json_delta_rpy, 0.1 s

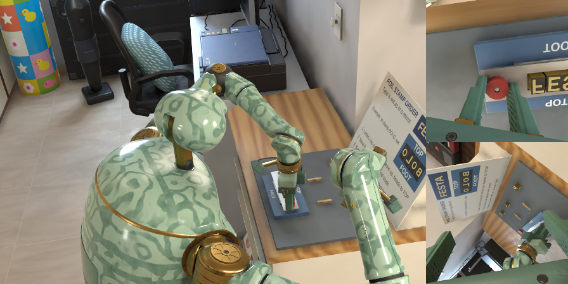R 504 -161 322, 53 53 -66, -68 -21 -71, 110. L 469 148 53, 0 -1 -100, 57 82 -1, 26. Camera -98 -987 1096, 25 80 -54, 93 -36 -10

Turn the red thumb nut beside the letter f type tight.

{"left": {"grip": 0.00}}
